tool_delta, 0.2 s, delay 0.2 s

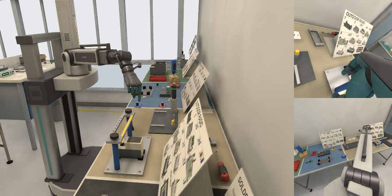R -66 386 1091, 0 100 0, 46 0 -89, 24, tips 14 17 122, 15 78 123, 7 34 80, -9 30 73, -18 31 63. Base. Camera 587, -1 34 94, 100 3 0

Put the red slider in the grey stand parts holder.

R601423516500501462502t500499500i499502500m500502507r500502504l500501508 B500500500
